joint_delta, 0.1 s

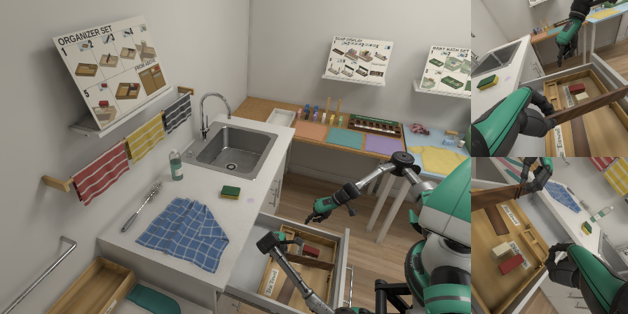R joints 102 72 -96 131 -118 62 -135, 459 -183 168, 1 -6 -100, 94 35 -1, 0, tips 33 78 94, 29 110 122, 5 40 64, -10 37 59, -22 38 54. L joints 75 20 -43 64 88 -95 -35, 563 67 194, -29 -6 -95, -24 97 2, 2, tips 14 -39 125, 22 -56 125, 8 -56 125, -10 -43 56, -22 -42 51. Torso joints 225. Base. Camera 486 764 1164, 31 -74 -59, -92 -40 1

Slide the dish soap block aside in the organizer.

R510531515485568472411500t500500500i500500500m500500500r500500501l500499501 L491465486482480531501498t505476490i499512495m498513494r500501500l500500500 B500500500
